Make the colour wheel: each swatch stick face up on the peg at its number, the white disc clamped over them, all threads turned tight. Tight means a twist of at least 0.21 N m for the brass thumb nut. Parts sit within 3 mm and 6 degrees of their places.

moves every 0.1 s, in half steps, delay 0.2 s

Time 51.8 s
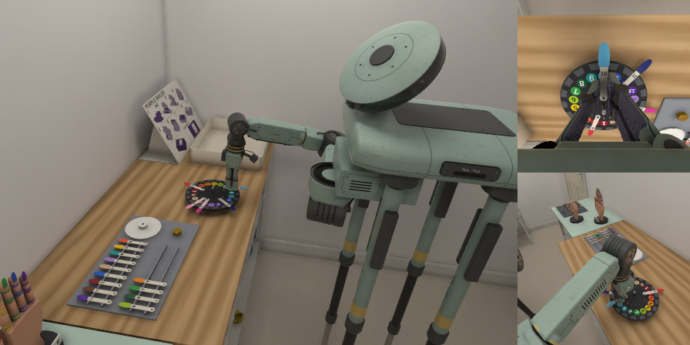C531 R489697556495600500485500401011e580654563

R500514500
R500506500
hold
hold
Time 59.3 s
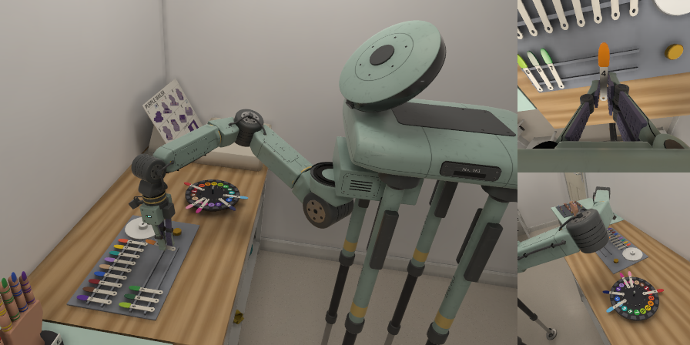C531 R444694466511599496531500595012e501629535

R525500632501530502500
R525502635503530501500
R524502633503530501500
R523500631503530501500
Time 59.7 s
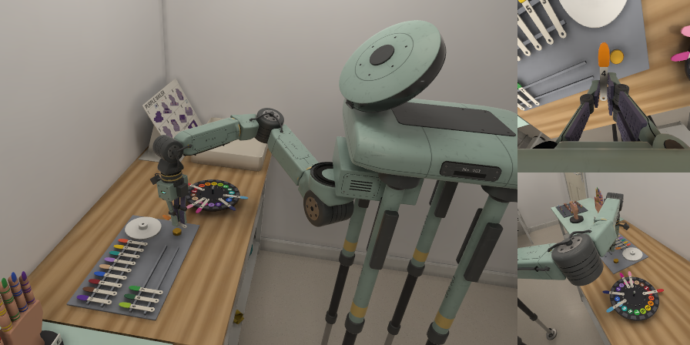C531 R449693497508600494553501585012e520631550

R523500631503530501500
R524500633504530502500
R524500630504530502500
R525500635503530501500
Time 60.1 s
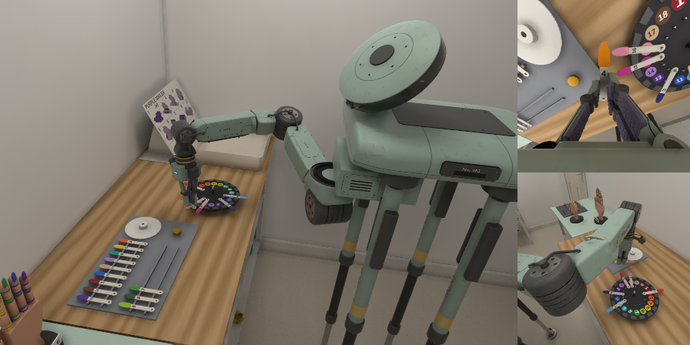C531 R454693525506600494571500571012e536632557

R525500635503530501500
R522502627504528502500
R521502623504528502500
R517504602503524501500
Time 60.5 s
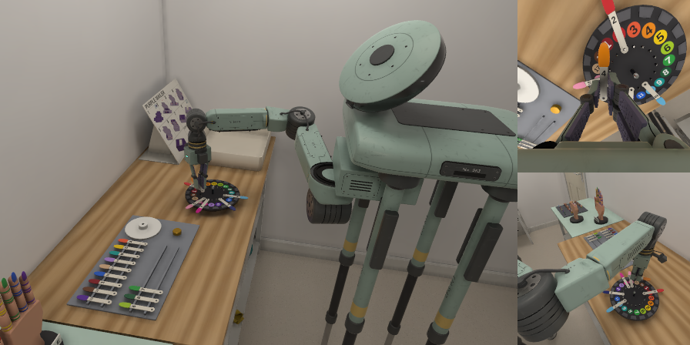C531 R458693549504600494583500556012e547632560

R514508575503518501500
R506522542
R502532518503504501500
R499538506
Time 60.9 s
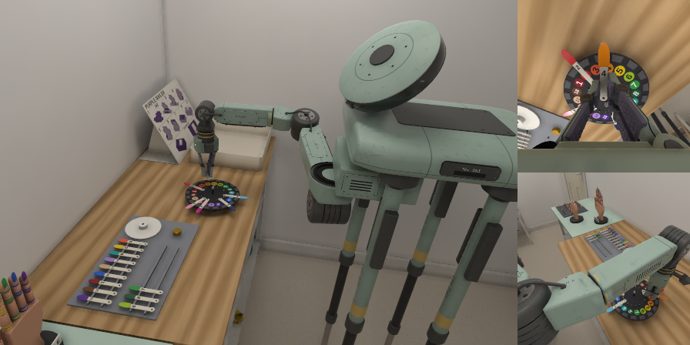C531 R463694574502600495592500539012e551634561

R500536500
R500528500
R500516500
hold
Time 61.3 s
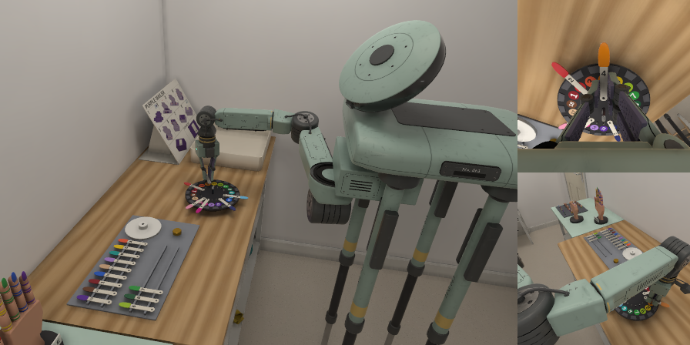C531 R463700576501600496593500537012e551637562

hold
R499500498
hold
hold
hold
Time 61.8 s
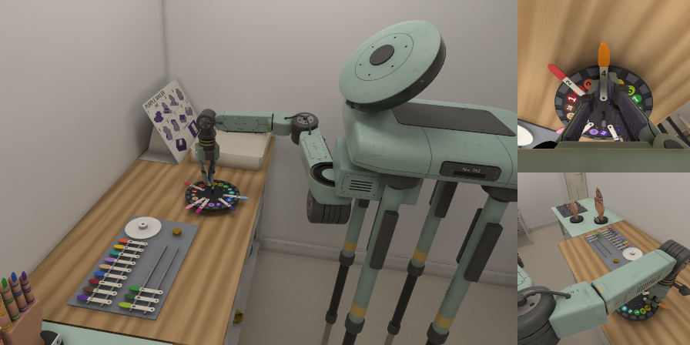C531 R463703576501600496593500537012e551638562

R503504501
R503508501
R503510501
R501508502
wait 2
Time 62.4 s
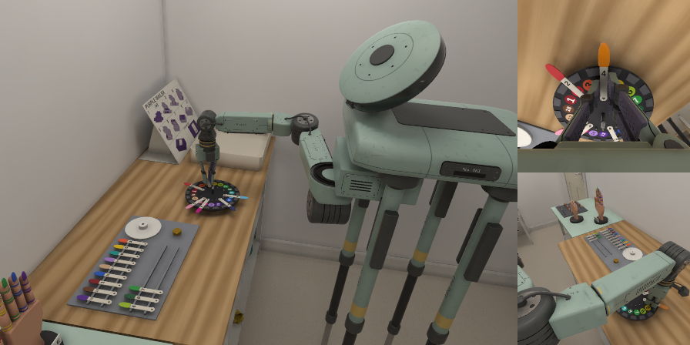C531 R463704576501600496593500537012e551639563

hold
hold
R500500500500500500505
hold
hold
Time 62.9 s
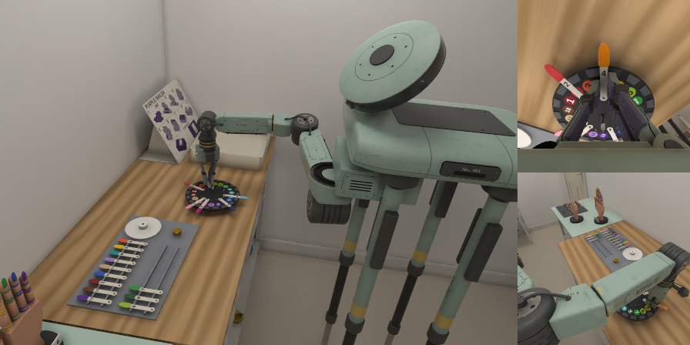C531 R463705576501600496593500537012e551639563

hold
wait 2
R500502500500500500494
hold
hold
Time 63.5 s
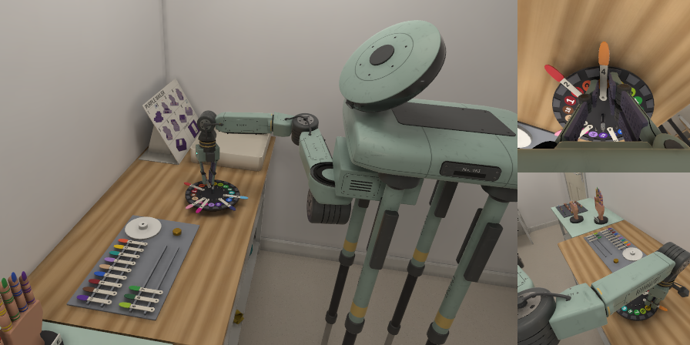C531 R463705576501600496593500537017e551639563

R500500500
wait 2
R500496500
R500492500
hold
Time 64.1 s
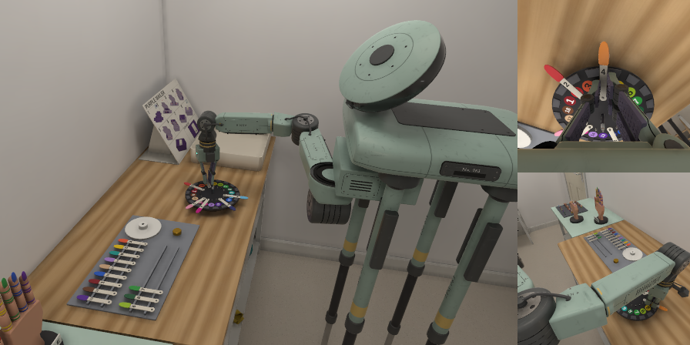C531 R463705576501600496593500537011e551639563

hold
hold
R500500500500500500506
hold
hold
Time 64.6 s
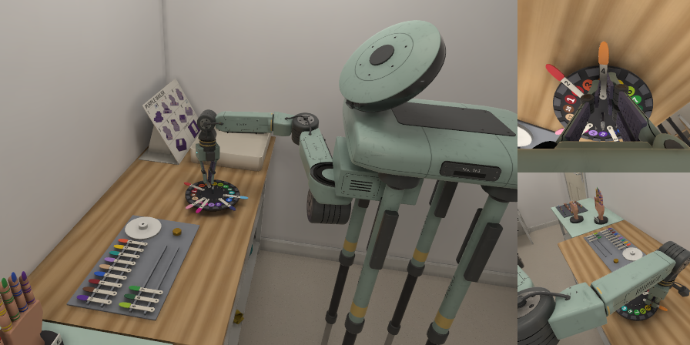C531 R463704576501600496593500537011e551639563

hold
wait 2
R499502498
R497504499
R497506499
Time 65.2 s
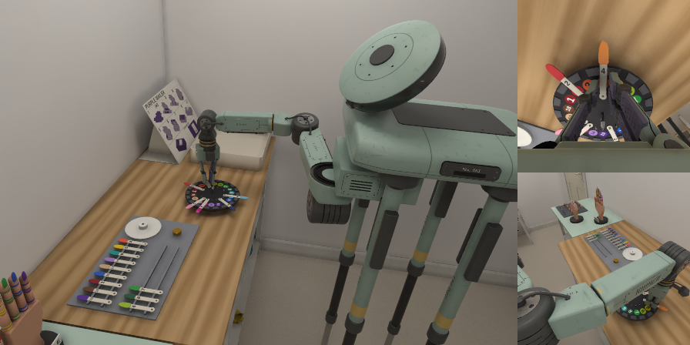C531 R463704576501600496593500537017e551639563

R500504500
hold
hold
hold
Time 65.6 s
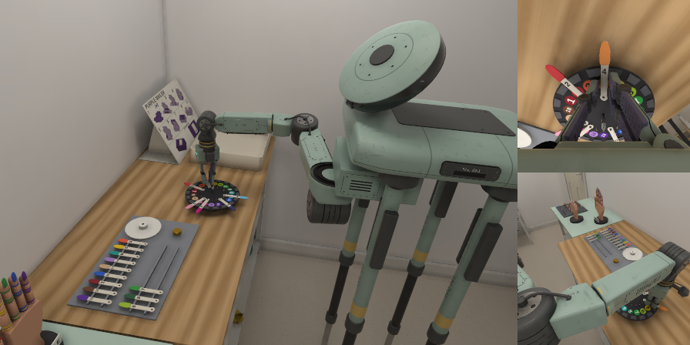C531 R463705576501600496593500537017e551639563

R500500500500500500494
hold
hold
hold
hold
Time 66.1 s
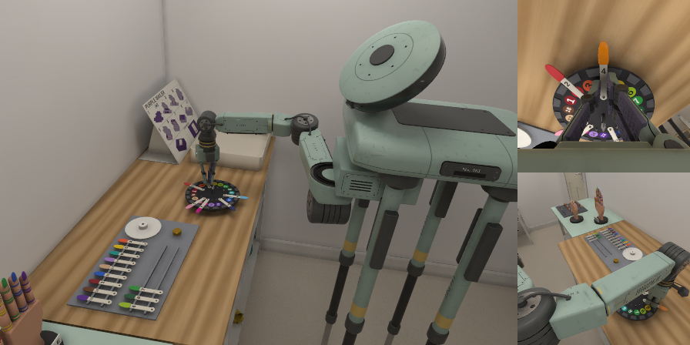C531 R463705576501600496593500537011e551639563

hold
R500494500499500498506e500504500
R499482498e497500499
R497468488500496500500
R496456472500494500500
R489454440500488500500
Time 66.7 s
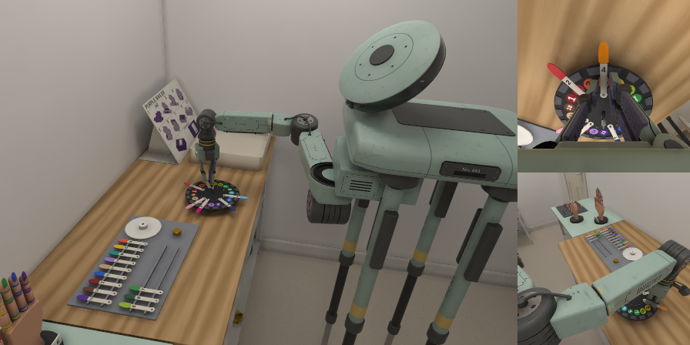C531 R463703576502600496593500537017e551639563

R482460408497480499500
R479478382496474498500
R476490367496472498500
R476498362499470498500
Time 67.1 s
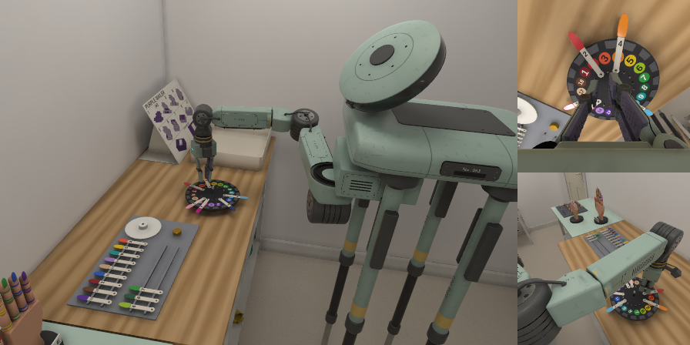C531 R461694562502600495588500547017e550634561

R474500364497470499500
R475500361496470498500
R476500362496470498500
R475500361496470498500
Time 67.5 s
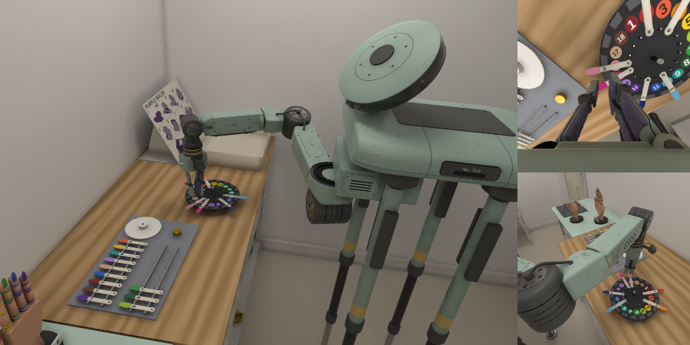C531 R456693534504600495576500565017e542632559

R475500365496472498500
R475500361498470497500
R474500364499470498500
R475500361497470499500e408510448
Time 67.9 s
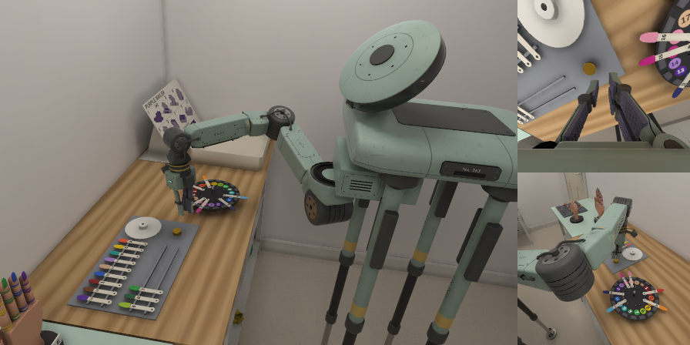C531 R451693508507600494563500578017e527630554

R476500362496470498500e410508440
R477500364496470498500e410508430
R475500365499472498500e411508420
R475506365499472498500e414512413
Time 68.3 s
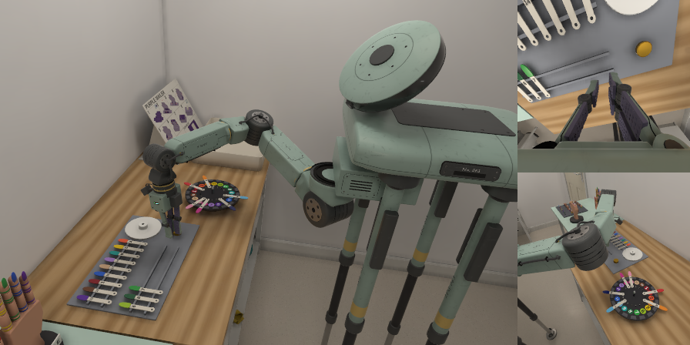C531 R446693480510599495545500590017e508631542

R476514370499472498500
R479530385497474499500
R483544406497480499500
R490552442497488499500
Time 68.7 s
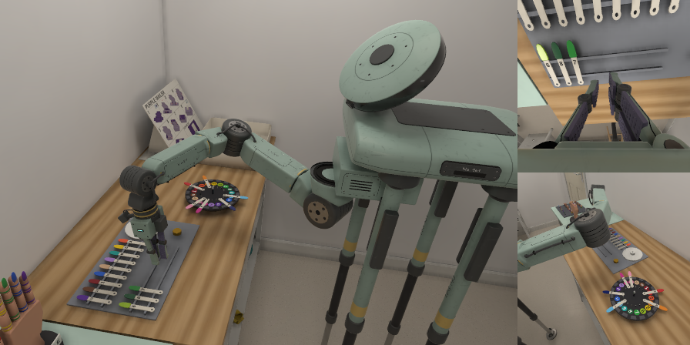C531 R442694452513599497525499597017e490633524

R493550471500494500500
R497538492
R499520498
R501508502498500501500
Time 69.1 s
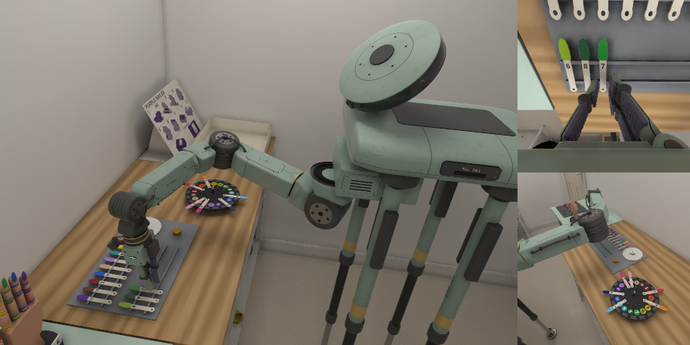C531 R439705437515599499514499599017e482639513

hold
hold
hold
R497510499
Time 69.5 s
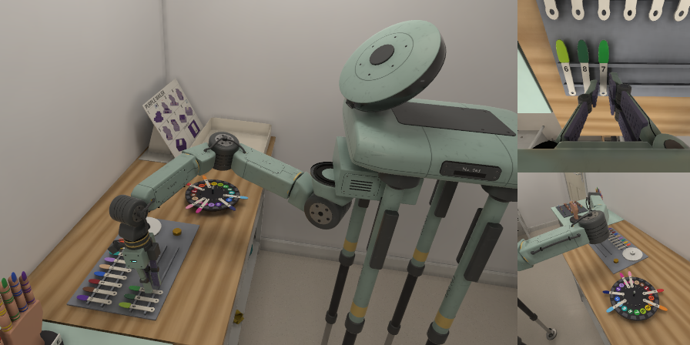C531 R439707438514599498514500599017e482640513

R497518499
R499520498
R500512500
R500506500
hold
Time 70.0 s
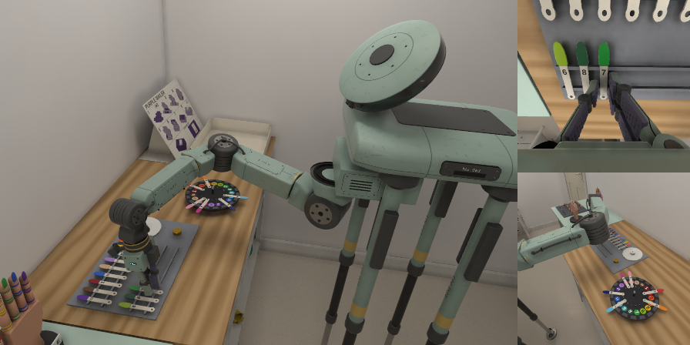C531 R439710437514599498514500599017e481641513

hold
R500502500500500500493
hold
R500502500500500500493
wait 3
R500502500
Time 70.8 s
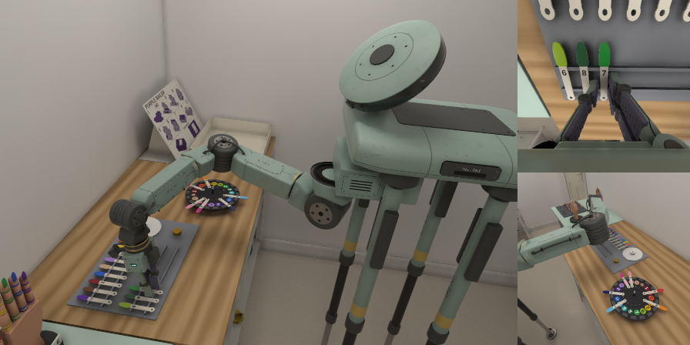C531 R439710437514599498514500599015e481642513

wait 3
R500492500
R499478503
R503456512501506502500
R510440529501514502500
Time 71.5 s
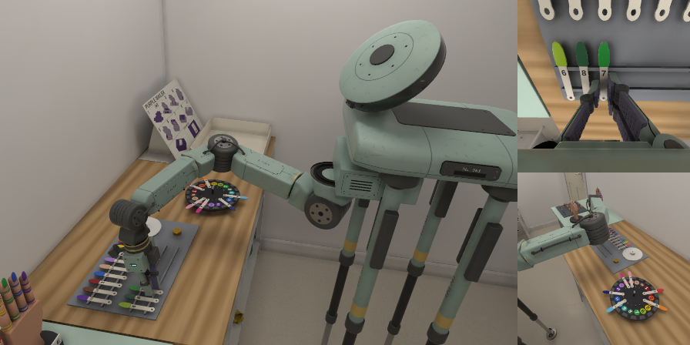C531 R439710437514599498514500599012e481641513

R519434562500528500500
R529440594500540500500
R538458619501552502500
R543478630501558502500
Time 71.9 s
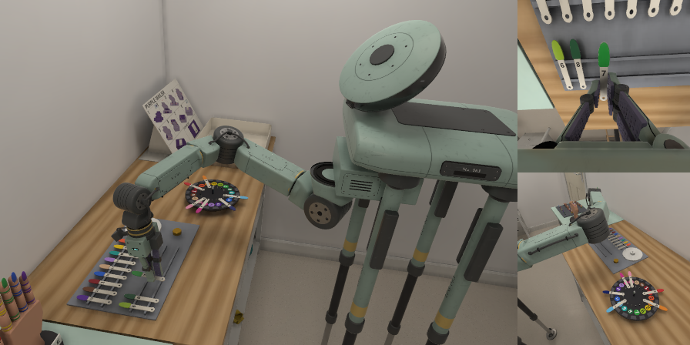C531 R440701441513599498521500598012e486635519

R545492636501560502500
R545498640501562502500e612508596
R546500638503560501500e610528586
R544502642502562499500e616520574
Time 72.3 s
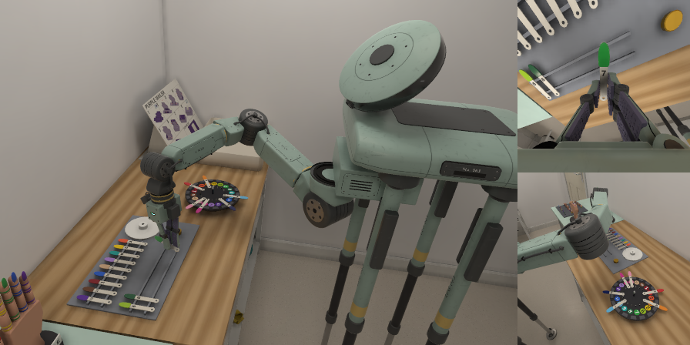C531 R449693470509599493560501580012e506628540

R544502639503562501500e618498554
R545500636503560501500e615490539
R544500639504560499500e614492530
R543500640503562498500
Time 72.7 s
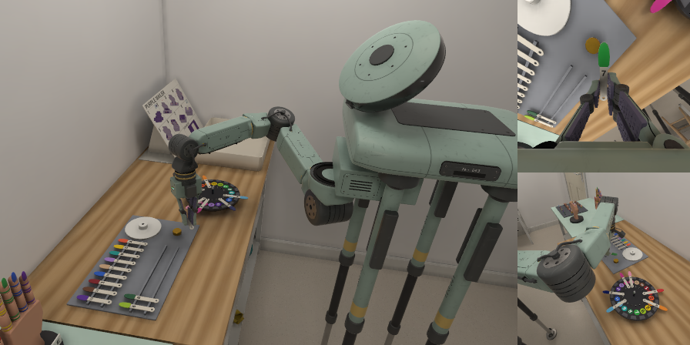C531 R457693495505599491586501552012e530631555

R544502642503562498500
R544502639504562499500
R544500639504562499500
R544498639504560499500
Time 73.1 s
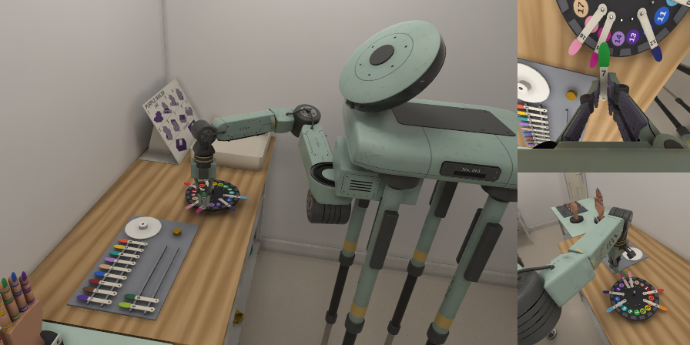C531 R467693527500600492600500505012e553630560

R544500634503558498500
R541502627503556498500
R534504605503546498500e526506499
R524510580503534498500
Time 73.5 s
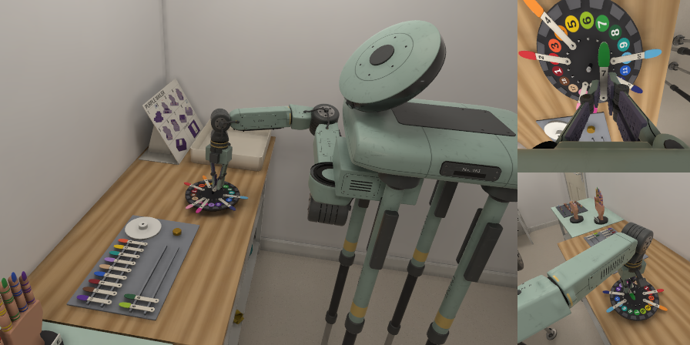C531 R476693556498600494592500462012e568628560

R514522546502520499500
R506532520503510501500
R501536504
R500538500
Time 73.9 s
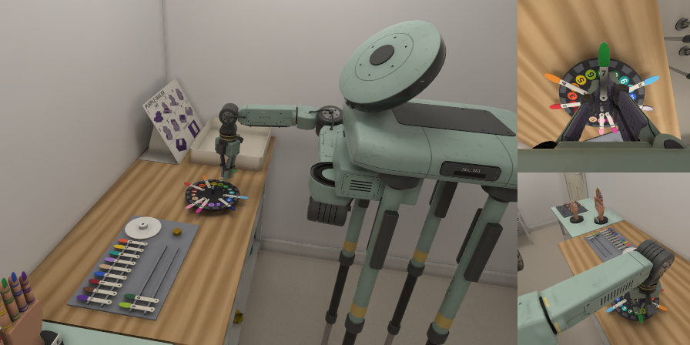C531 R481695572498600496580499440012e572630560

R499528498
R499516498
hold
hold
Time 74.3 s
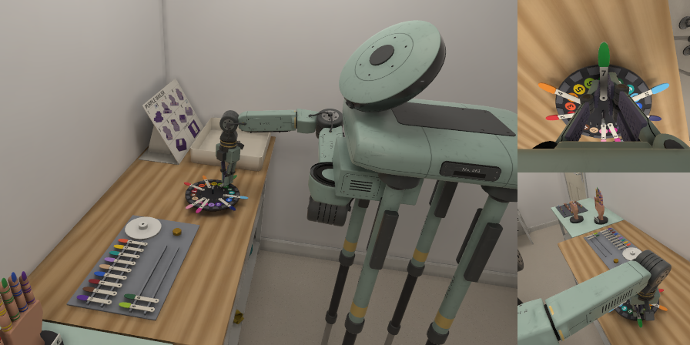C531 R482702574497600497579500438012e572633561

R500500500
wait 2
R502504499
R502508499
R502508499
R500506500
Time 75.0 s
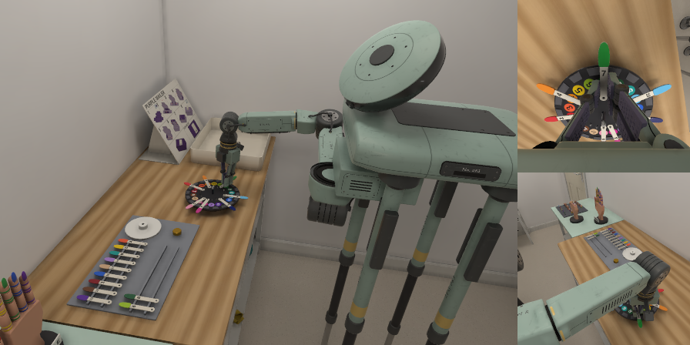C531 R482704574497600497579500438012e572633561

R500504500
hold
hold
R500500500500500500505
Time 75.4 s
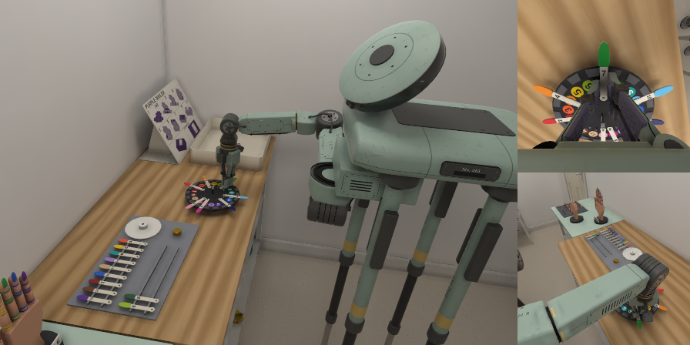C531 R482705573497600497579500438012e572634561

hold
hold
hold
hold
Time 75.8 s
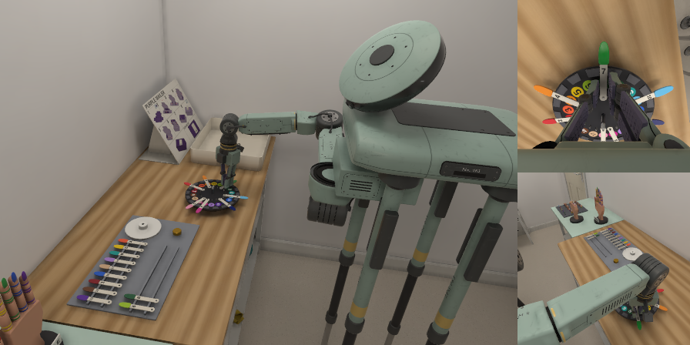C531 R482705574497600497579500438017e572634561

hold
R500494500
R499484498
R497466488500494500500
R492454474500488500500
R481454443498476501500
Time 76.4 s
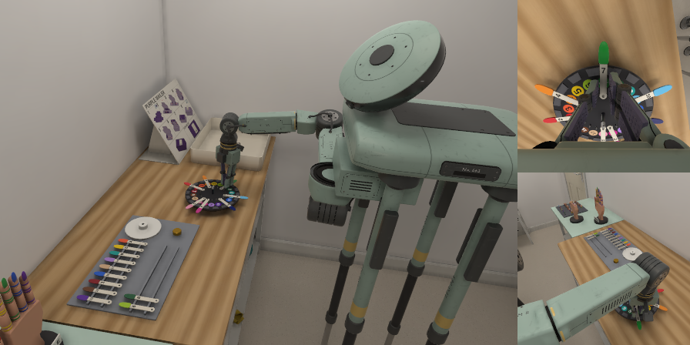C531 R482704573497600497579500438017e572633561

R472462415497464499500
R465476389497454499500
R461490377498450501500
R460498371497446502500
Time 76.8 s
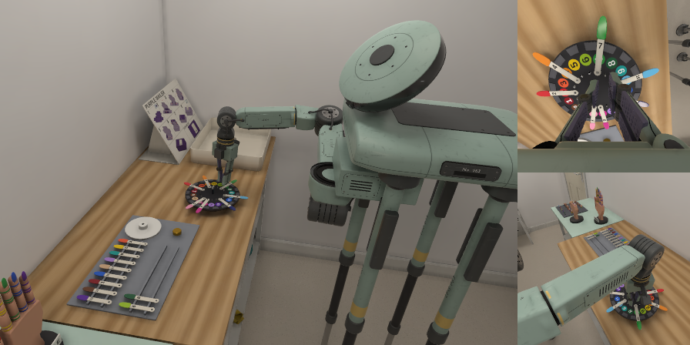C531 R478695563497600496588500452017e570629560

R461500372496446501500e436510504
R460500371496446501500e423510500
R459502369497446499500e414510497
R459500373497446499500
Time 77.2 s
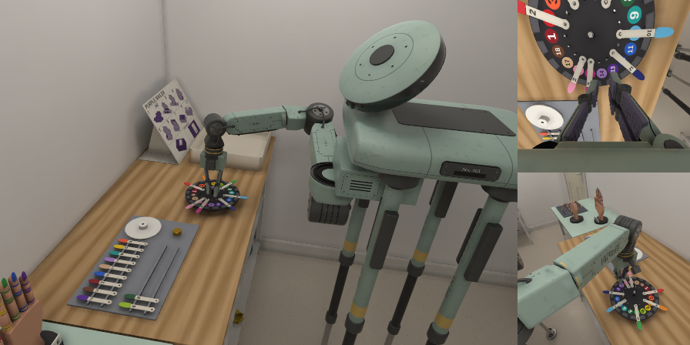C531 R471693537499600494599500487017e559628560

R459500373496446501500
R460500371496446501500
R460500371497446499500
R461500372497448499500
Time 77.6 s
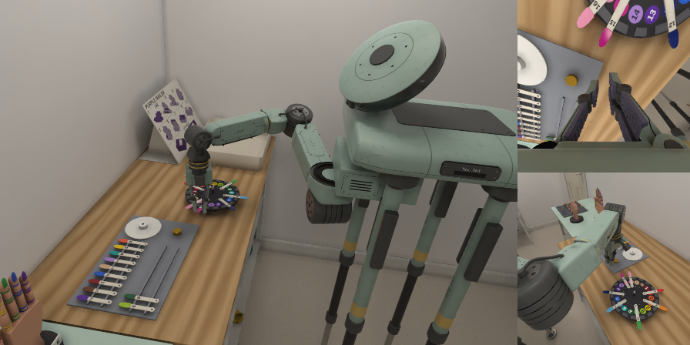C531 R463693513502600492598500521017e540630558

R461500372497448499500
R461500372496446498500
R460500371496446498500
R459500373497446499500e395522418
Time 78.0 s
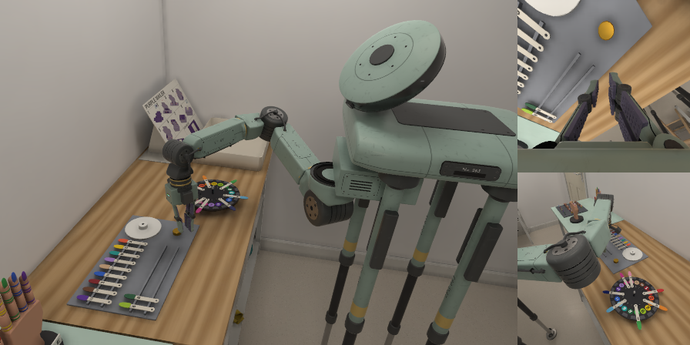C531 R454693483506599492580500560017e517630549

R460500375498448501500
R460506371497446499500
R462514378499450498500
R467528392499456498500
